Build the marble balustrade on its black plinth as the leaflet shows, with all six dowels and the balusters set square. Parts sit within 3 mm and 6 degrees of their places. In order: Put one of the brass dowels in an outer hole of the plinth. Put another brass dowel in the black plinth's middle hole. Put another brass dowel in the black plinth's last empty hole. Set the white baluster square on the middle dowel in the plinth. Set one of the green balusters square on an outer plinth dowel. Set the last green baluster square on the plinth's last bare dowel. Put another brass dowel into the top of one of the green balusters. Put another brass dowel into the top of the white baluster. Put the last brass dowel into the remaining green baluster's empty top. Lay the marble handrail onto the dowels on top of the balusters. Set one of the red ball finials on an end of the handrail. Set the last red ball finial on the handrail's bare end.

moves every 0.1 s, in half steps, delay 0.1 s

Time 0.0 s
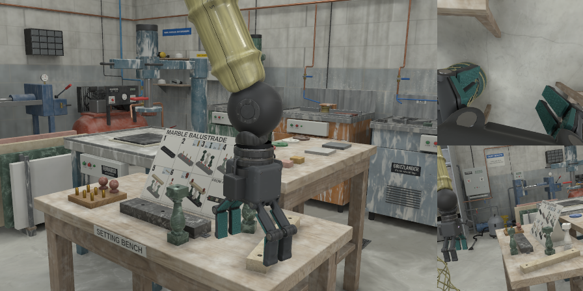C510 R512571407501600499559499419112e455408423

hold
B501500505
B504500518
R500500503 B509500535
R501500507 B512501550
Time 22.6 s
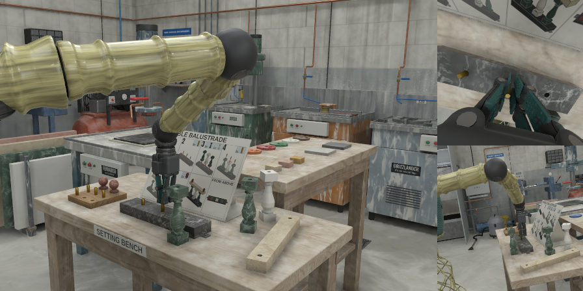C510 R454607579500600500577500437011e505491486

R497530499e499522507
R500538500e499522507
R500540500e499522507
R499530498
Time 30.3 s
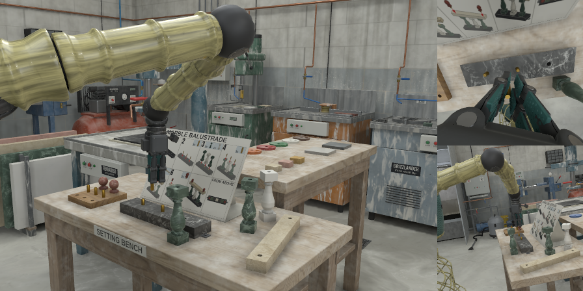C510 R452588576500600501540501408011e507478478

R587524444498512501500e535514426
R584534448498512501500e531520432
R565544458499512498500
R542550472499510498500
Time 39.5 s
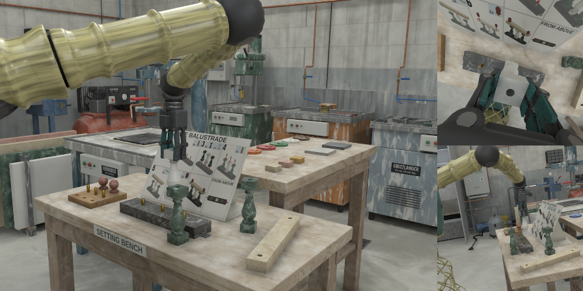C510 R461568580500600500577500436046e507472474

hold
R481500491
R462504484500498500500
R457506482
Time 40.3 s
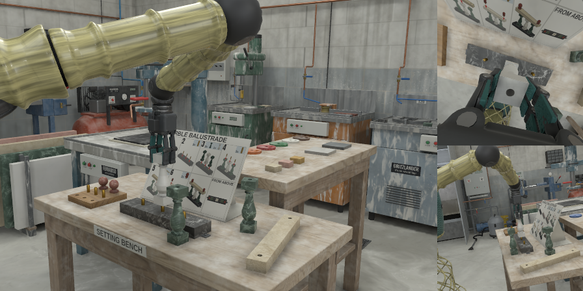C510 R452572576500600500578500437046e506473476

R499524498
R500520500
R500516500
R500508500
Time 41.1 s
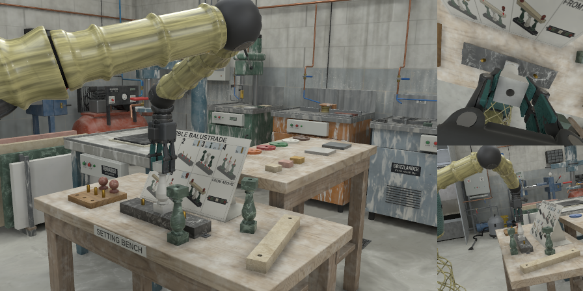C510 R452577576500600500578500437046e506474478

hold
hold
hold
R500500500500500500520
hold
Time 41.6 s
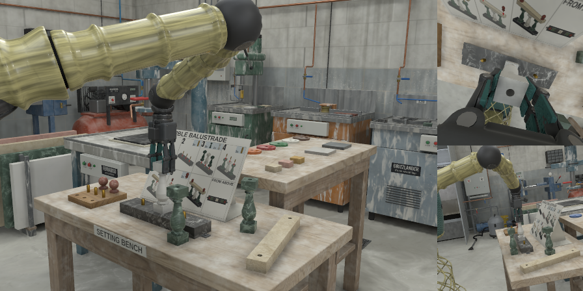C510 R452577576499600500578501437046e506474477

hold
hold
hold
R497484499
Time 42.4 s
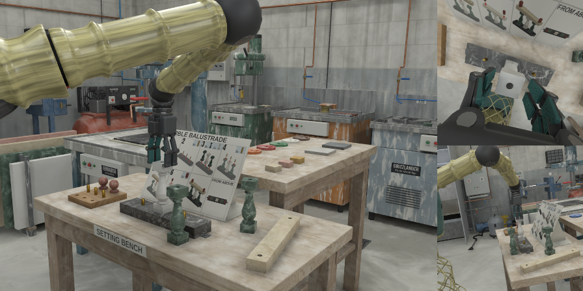C510 R452569575499600500578500437066e506469474

R524442441e520476428
R531462421e524484415
R535484412e527498407
R535506410497502499500e529512406
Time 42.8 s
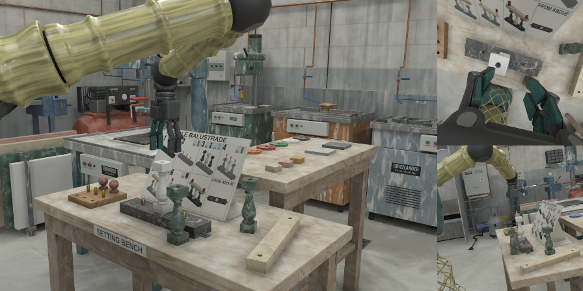C510 R458558561500600501577501436069e511466455

R533522411e527520412
R533538416
R529550422500502500500
R521554443
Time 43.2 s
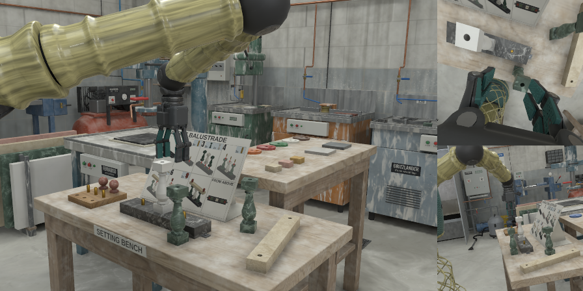C510 R465564543500600500576500435069e516471437

R511552467e509530476
R504540485e505522496
R500524496e503510501
R499510498e500504504
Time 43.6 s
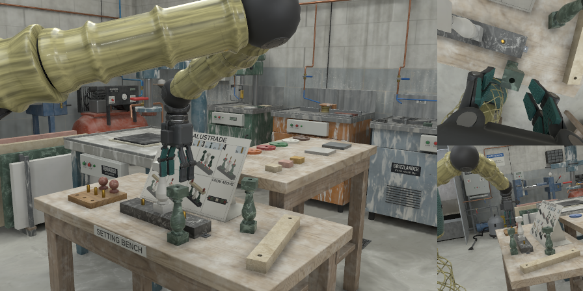C510 R468575536500600500576500435069e518475434

Re501504502
hold
hold
R500516500
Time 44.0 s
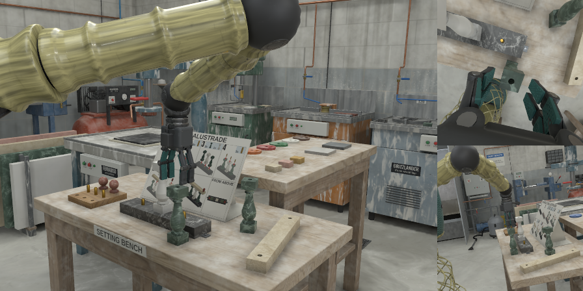C510 R468575536500600500576500435069e518476434

R502532499
R502540499
R502538499
R500532500e503518507
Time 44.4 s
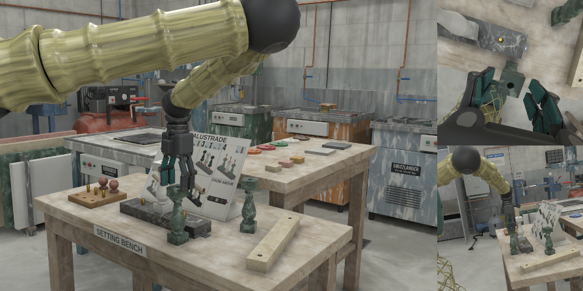C510 R469582536500600500576500435069e518478436

R498522501
R500512500
R500506500500500500460
R497502499500500500460
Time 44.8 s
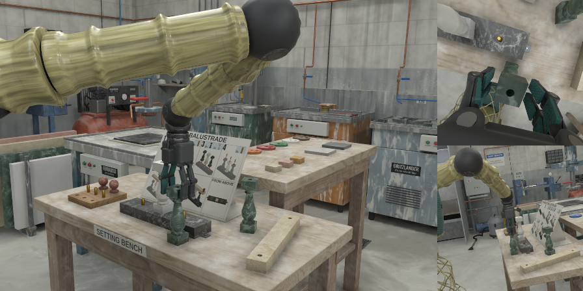C510 R469586536500600500576500435069e519480437

R498502501500500500460
R500500500500500500460
R500502500500500500490
R500500500499500498490
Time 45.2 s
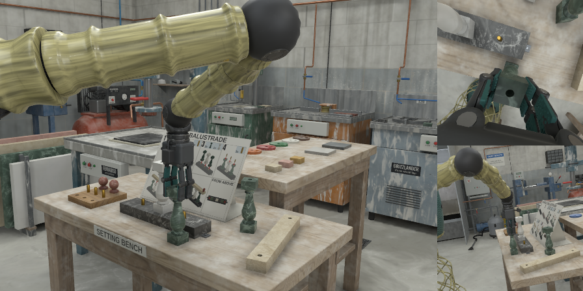C510 R469587535500600500576501435046e519480436

R498500501499500498490
hold
hold
R501470502
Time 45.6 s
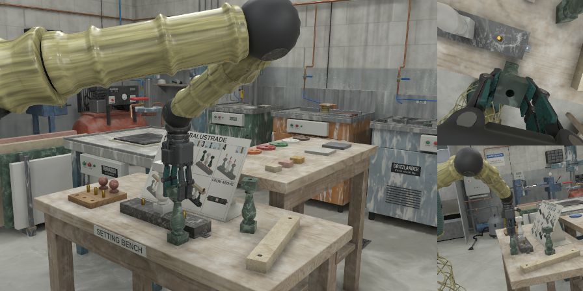C510 R469587535500600500576500435046e519480437

R502438504e497480484
R505408515500498500500
R510394528
R520402550e488462512
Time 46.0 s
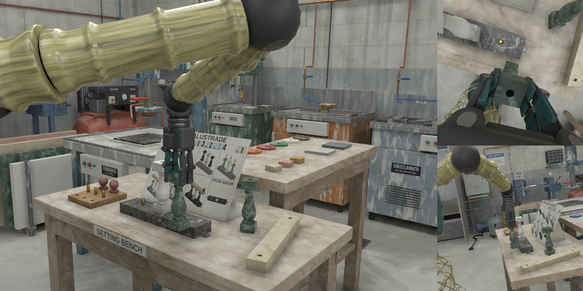C510 R471567540500600499577500436046e517473434

R527422571502498499500e489472533
R535456589e488484558
R538486595e488494571
R530518578
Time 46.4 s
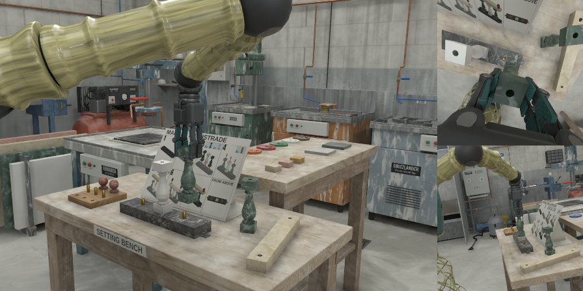C510 R478560558500600500577500436046e515470446

R521536556
R510536528502498499500
R504520509
R499508498
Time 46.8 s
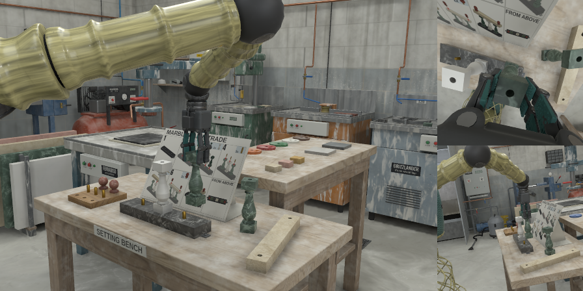C510 R481567564500600500578500437046e514472454

hold
hold
hold
R482498493
R466500487e500502500
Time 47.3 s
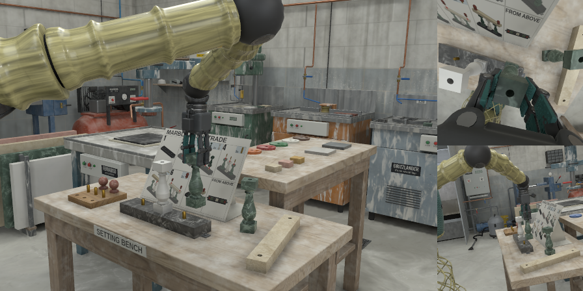C510 R480568564500600500578500437046e514472454

R459502485500502500500e500500500
R461504487e498500505
R472508491e500504504
R487510495
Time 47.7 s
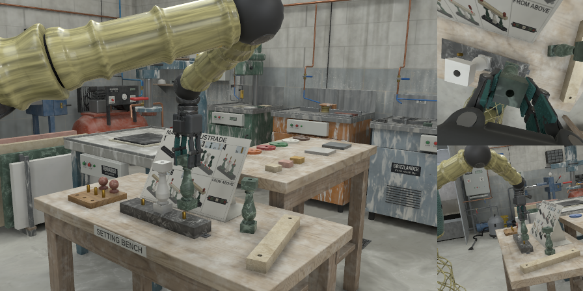C510 R472570561500600500577500436046e514473454

R495512498
R497514499
R498518501
R498520501
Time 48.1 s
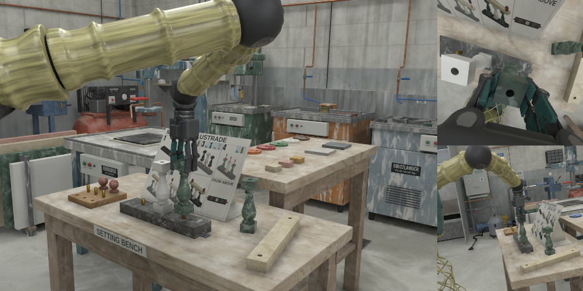C510 R471574560500600500577501436046e514474455

R499518498
R499514498
hold
R498502501
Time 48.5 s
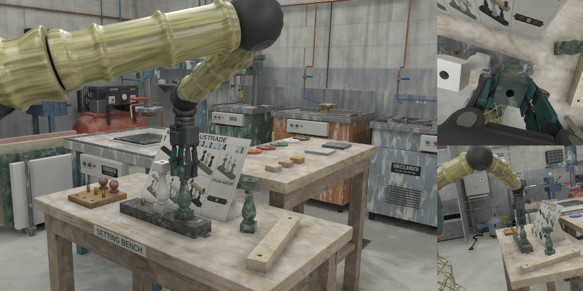C510 R471578560500600500577501436046e514475456

hold
hold
R500496500
hold
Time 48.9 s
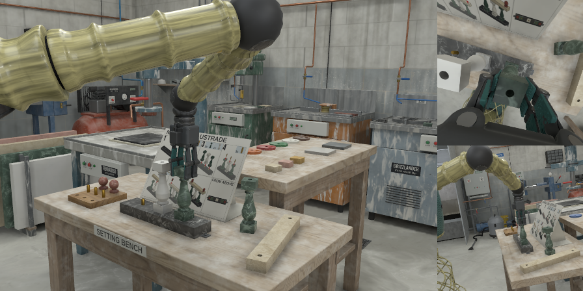C510 R471578560500600500577500436046e514475456

hold
R498496501
R498500501500500500520
hold
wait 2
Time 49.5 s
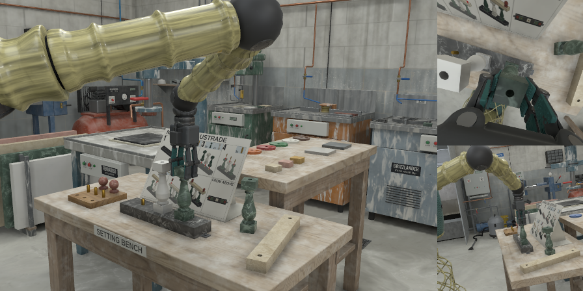C510 R471578560500600500577500436046e514475456

hold
hold
R500498500
R498480501
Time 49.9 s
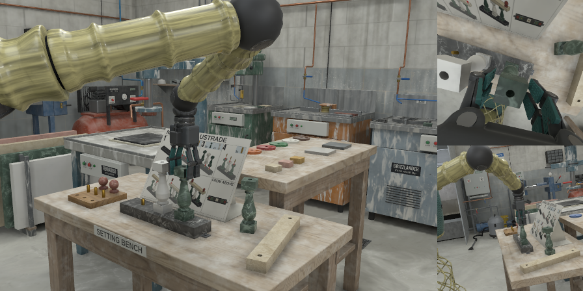C510 R471578560500600500577501436066e514475456

R498456501
R506436499499496498500e498476481
R517426499499492498503e501480473
R547432497500486500500
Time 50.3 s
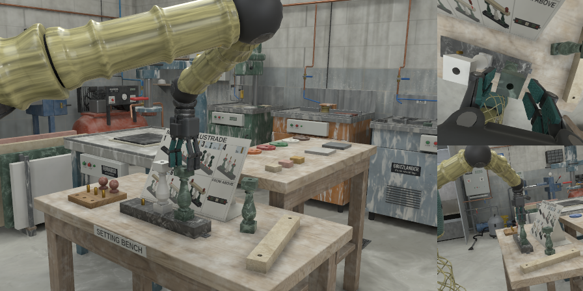C510 R472567560500600500578500438066e513470452

R577446496500482500500
R598468498500480500500
R606488497500480500500e511518467
R606508497500480500500e512526473
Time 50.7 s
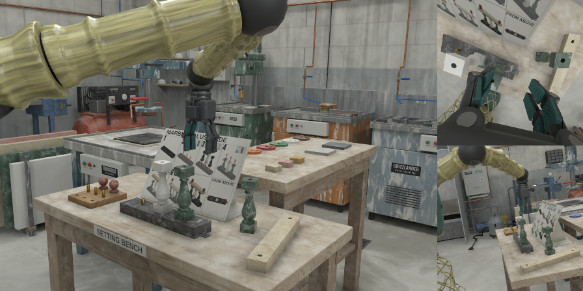C510 R493557560500600500587500451069e515471444

R606522497500480500500e511528480
R601536497500480500500e509532491
R595548497499480498500e509534496
R573556496501482497500
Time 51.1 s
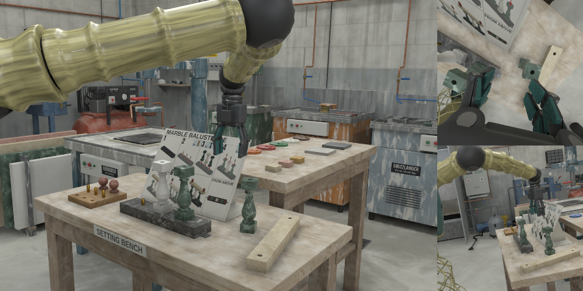C510 R513563559499600500593501463069e517478442

R551560497501484497500
R526548499501490497500
R507530501
R498512501
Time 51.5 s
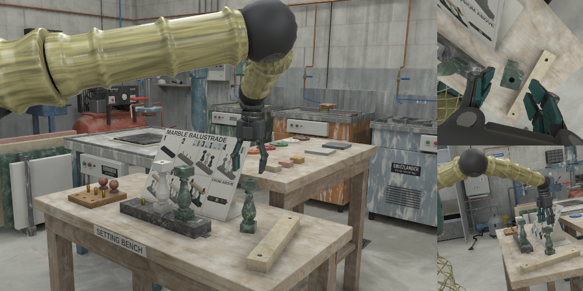C510 R523574558500600500596500472069e518482443

R498502501500500500500
hold
hold
R499524498e503516501
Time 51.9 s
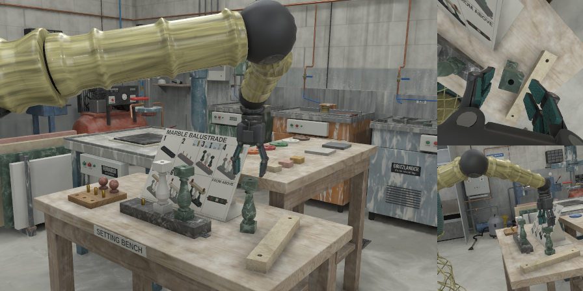C510 R523575559500600500596500472069e518482443

R501546497e503524503
R501552497e502522505
R500540500e501516508
R497522499
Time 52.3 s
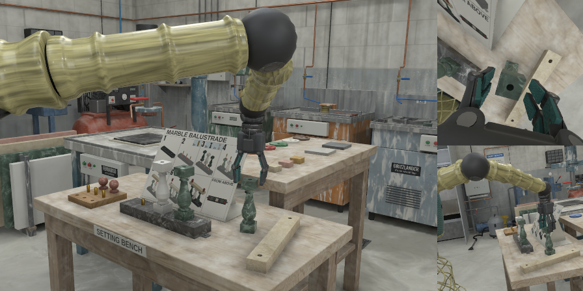C510 R523584558500600500596500472069e519487445

R497508499500500500460
R498502501500500500460
R498502501500500500460
R498500501501500497460
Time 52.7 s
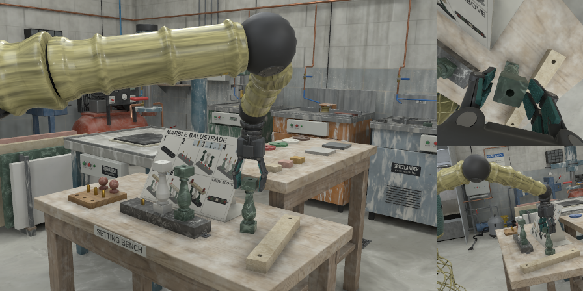C510 R523586558499600500596500472047e519487445

R498500501501500497490
R500500500500500500490
R500500500500500500490
hold
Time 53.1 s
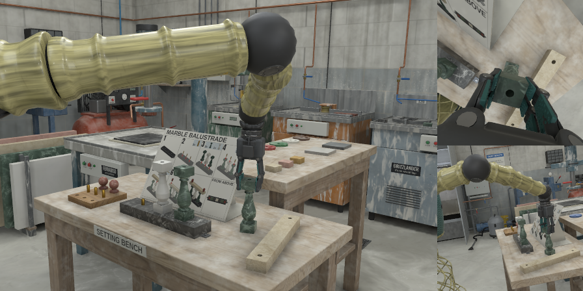C510 R523586558499600500596501472046e519487445

hold
hold
hold
R497470503
R491440509500502500500
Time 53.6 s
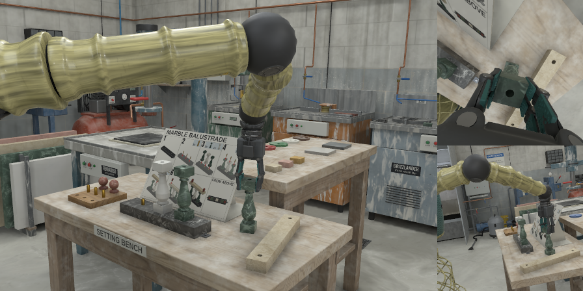C510 R523586558499600500596500472046e519486445

R471414524502506499500e493466505
R449406538501510497500e489462520
R435416551499514498500e485462540
R427432557500514500500e482466549
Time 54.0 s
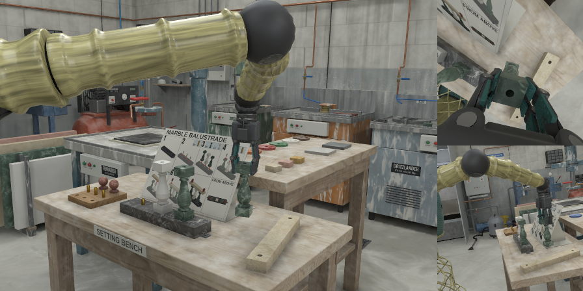C510 R516569564500600500594500467046e516478449

R421446559500514500500e480468553
R417452561500516500500e477470561
R415458560500516500500e474472564
R410464559500514500500e471472563
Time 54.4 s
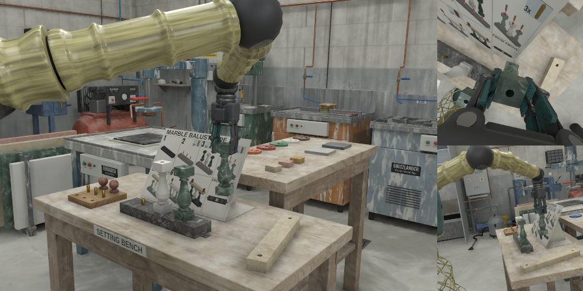C510 R498559577500600500590500456046e511472462

R408470558500514500500e469476564
R406474555500514500500e467478565
R404480551500514500500e465478564
R403486547502514499500e464482562
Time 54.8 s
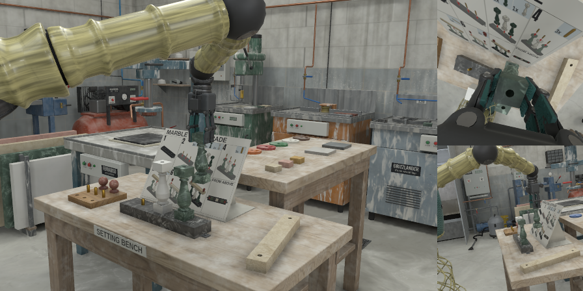C510 R476553590500600499584500445046e504467477

R399496538502516499500e465486559
R395506529500514500500e464488557
R396522517500510500500e468496551
R404534505
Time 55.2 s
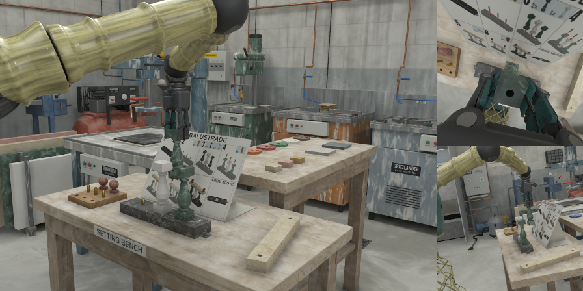C510 R456555597500600500578500438046e496465489

R425544494
R449548490e493518523
R474540492e499520513
R493524494
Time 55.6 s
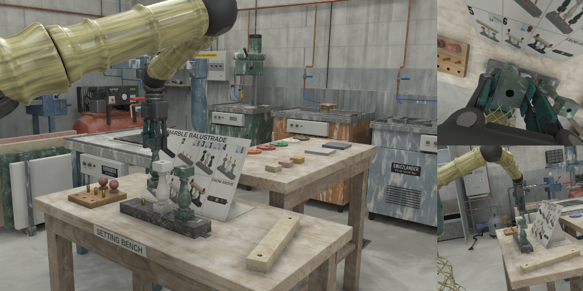C510 R441566596501600500577500437046e494468495

R499506498
R499498498
hold
hold
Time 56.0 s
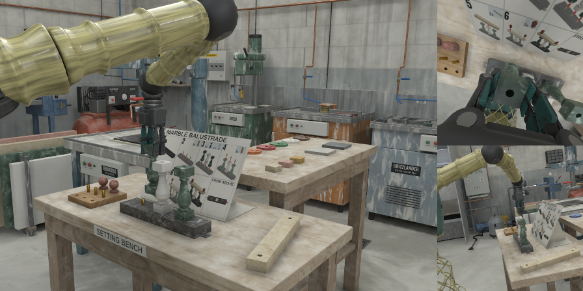C510 R441568596500600500577500437046e494468495

hold
hold
R499494498
hold
hold
R499496498
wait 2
R483498492
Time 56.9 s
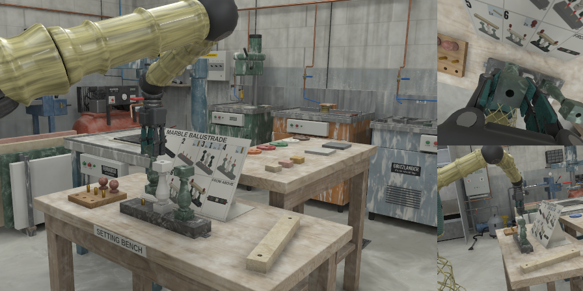C510 R441568595500600500577500437046e494468495

R466502487501500502500
R458504484
R463504486501500502500e499502503
R476506491
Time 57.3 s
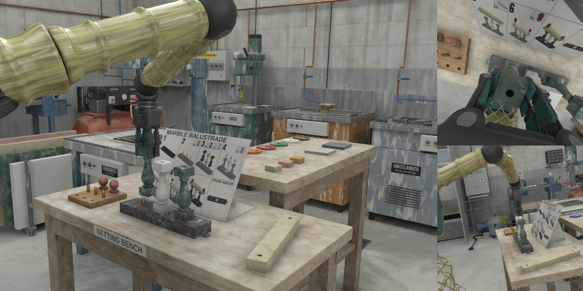C510 R434569593499600501577501437046e493468496

R489510494
R494514496
R497516499
R498518501
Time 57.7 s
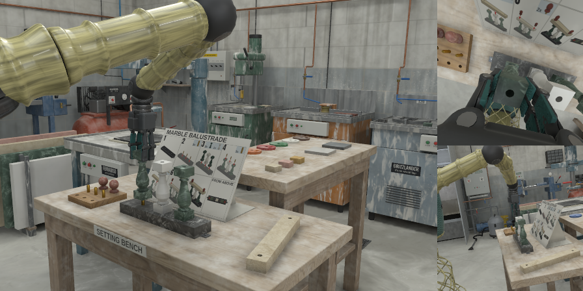C510 R432573592499600501577501437046e493469497

R499520498
R499518498
R499514498e503514503
hold
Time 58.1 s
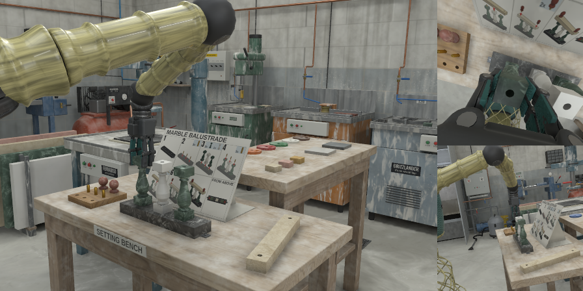C510 R432578592499600501577501437046e493471498

hold
hold
R500496500
hold
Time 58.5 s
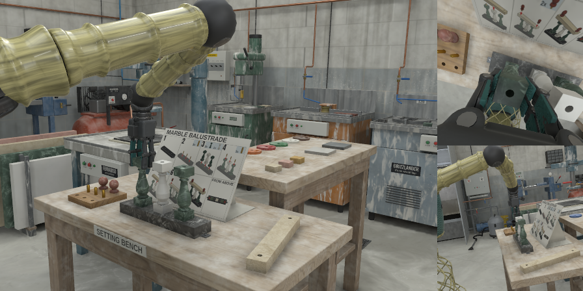C510 R432578592499600501577502437046e493472498

hold
hold
R497500499500500500520
hold
hold
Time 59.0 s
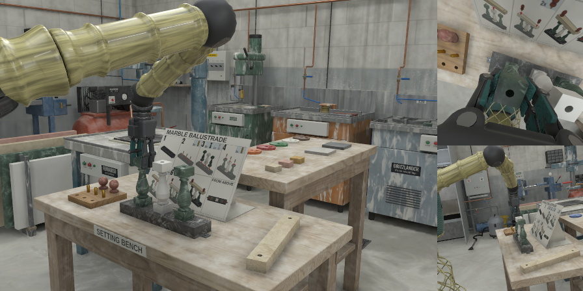C510 R432578592499600501577502437055e493472498

hold
R500498500
R500480500
R500456500
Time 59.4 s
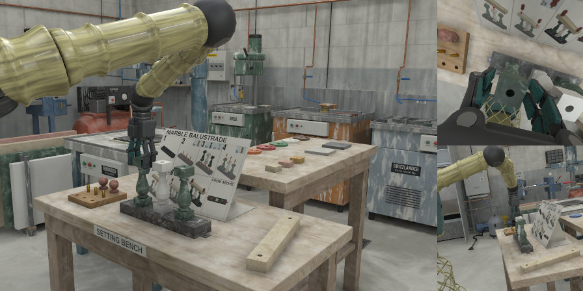C510 R432577592499600501577502437066e493471498

R493440505e496472491
R481434513500500500460e489474500
R457448532499500498460e471478528
R434468553499500498460e451488557
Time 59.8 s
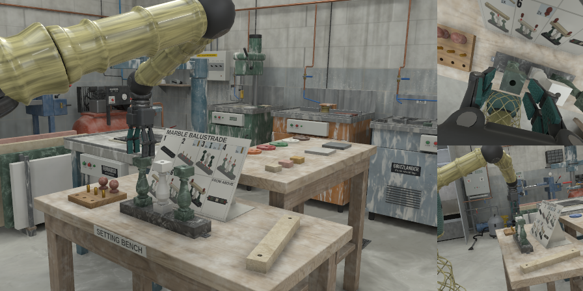C510 R430565594499600501577502437060e490465499

R419498564499500498474e439506575
R415520566500500500500e436518578
R422540561e437528576
R428556556500500500500e438536571
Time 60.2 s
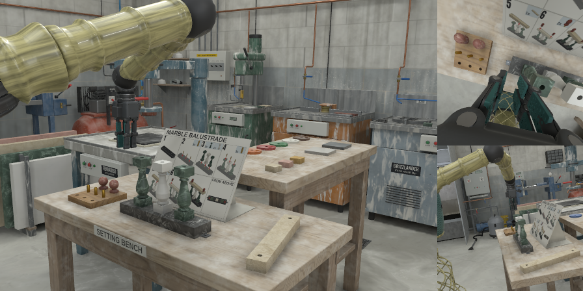C510 R412565607499600500577501437024e476468515

R434570553e440550568
R437578550e442556563
R447586543e449558553
R453590538502500499500e451562548
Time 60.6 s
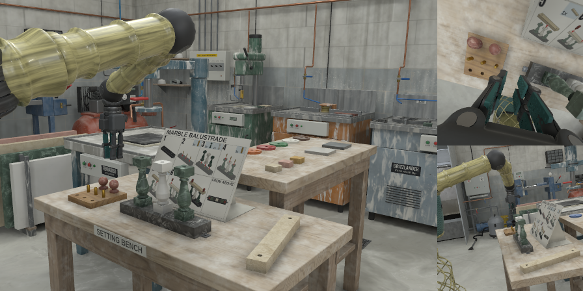C510 R397583619499600499577500437024e463480529

R465586531e460558538
R477578521e467550530
R490556511e483536516
R496534502
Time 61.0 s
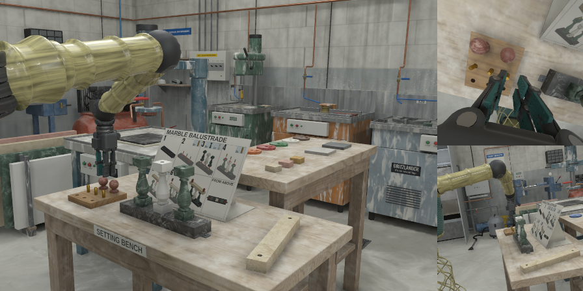C510 R391598624500600499577500437024e456491536

R499514498
hold
R500500500
hold
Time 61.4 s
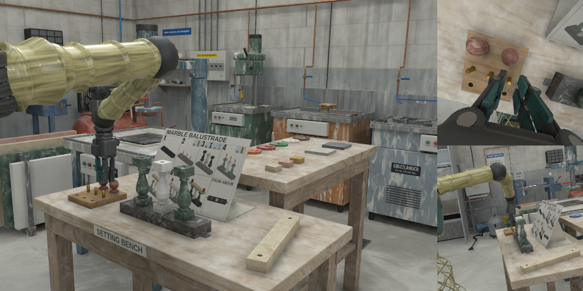C510 R391601624500600500577500437024e455492536

hold
hold
R500526500
R500550500e494532507
R500554500e494536507
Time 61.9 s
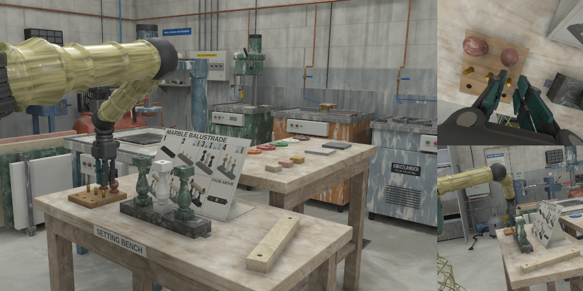C510 R391608624500600500578500437024e455495537

R503540501e497526503
R500522500
R499510498500500500476
hold
